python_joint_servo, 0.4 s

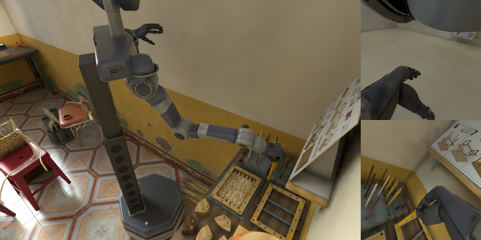R joints 21 32 30 70 16 -54 -40, 575 -512 216, 26 -9 -96, 92 -28 28, 0, tips 16 43 122, 16 60 126, 5 51 122, -10 40 66, -21 39 60. L joints 91 33 6 135 118 -94 -41, 279 318 601, 89 -2 -45, -35 58 -73, 96, tips 15 12 123, 21 -106 124, 4 -106 125, -13 -107 122, -28 -104 102. Torso joints 763. Base. Camera -33 -979 980, 25 75 -62, 94 -35 -5
right.servo_j([0.361, 0.565, 0.519, 1.220, 0.271, -0.944, -0.700])
right.gripper.move(0.000)
right.move_thumb(0.016, 0.043, 0.122)
right.move_index(0.016, 0.060, 0.126)
right.move_middle(0.005, 0.051, 0.122)
right.move_ring(-0.010, 0.040, 0.066)
right.move_little(-0.021, 0.039, 0.060)
left.servo_j([1.596, 0.577, 0.106, 2.349, 2.059, -1.639, -0.709])
left.gripper.move(0.096)
left.move_thumb(0.015, 0.012, 0.123)
left.move_index(0.021, -0.106, 0.124)
left.move_middle(0.004, -0.106, 0.125)
left.move_ring(-0.013, -0.107, 0.122)
left.move_little(-0.028, -0.104, 0.102)
torso.move(0.763)
base.move(0.000, 0.000, 0.000)

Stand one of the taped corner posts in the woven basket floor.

right.servo_j([0.515, 0.448, 0.566, 1.387, 0.438, -1.119, -0.885])
right.move_thumb(0.016, 0.046, 0.121)
right.move_index(0.016, 0.057, 0.125)
right.move_middle(0.005, 0.050, 0.122)
left.servo_j([1.595, 0.577, 0.104, 2.349, 2.057, -1.638, -0.710])
